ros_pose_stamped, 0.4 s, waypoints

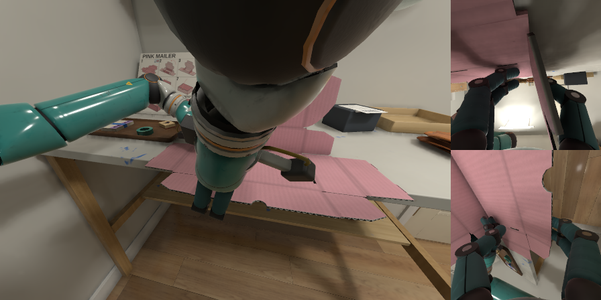R 387 67 831, 56 20 -80, -83 14 -54, 67, tips 0 -42 146, 12 41 146, -12 43 147. L 543 86 827, -4 -86 -51, 98 -12 13, 26, tips 0 25 145, 12 -18 145, -12 -19 146. Base. Head 12 28. Camera 190 19 988, 87 18 -47, 21 -98 0
right_pose: {position: {x: 0.3869, y: 0.0673, z: 0.8312}, orientation: {x: -0.644, y: 0.698, z: -0.122, w: 0.288}}
right_gripper: {position: 0.0671}
right_thumb: {thumb_x: 0.0000, thumb_y: -0.0422, thumb_z: 0.1456}
right_index: {index_x: 0.0115, index_y: 0.0412, index_z: 0.1463}
right_middle: {middle_x: -0.0115, middle_y: 0.0426, middle_z: 0.1466}
left_pose: {position: {x: 0.5425, y: 0.0857, z: 0.8266}, orientation: {x: 0.672, y: 0.553, z: -0.329, w: 0.366}}
left_gripper: {position: 0.0263}
left_thumb: {thumb_x: 0.0000, thumb_y: 0.0250, thumb_z: 0.1454}
left_index: {index_x: 0.0115, index_y: -0.0181, index_z: 0.1448}
left_middle: {middle_x: -0.0115, middle_y: -0.0188, middle_z: 0.1463}
base: {forward: 0.0000, left: 0.0000, turn_left: 0.000}
head: {pan: 0.210, tilt: 0.487}

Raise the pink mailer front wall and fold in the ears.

right_pose: {position: {x: 0.4074, y: 0.0593, z: 0.8638}, orientation: {x: -0.568, y: 0.768, z: -0.062, w: 0.291}}
right_gripper: {position: 0.0663}
right_thumb: {thumb_x: 0.0000, thumb_y: -0.0425, thumb_z: 0.1456}
right_index: {index_x: 0.0115, index_y: 0.0413, index_z: 0.1462}
right_middle: {middle_x: -0.0115, middle_y: 0.0402, middle_z: 0.1466}
left_pose: {position: {x: 0.5430, y: 0.0866, z: 0.8160}, orientation: {x: 0.674, y: 0.556, z: -0.324, w: 0.363}}
left_gripper: {position: 0.0253}
left_thumb: {thumb_x: 0.0000, thumb_y: 0.0236, thumb_z: 0.1446}
left_index: {index_x: 0.0115, index_y: -0.0192, index_z: 0.1466}
left_middle: {middle_x: -0.0115, middle_y: -0.0184, middle_z: 0.1461}
base: {forward: 0.0001, left: -0.0001, turn_left: 0.000}
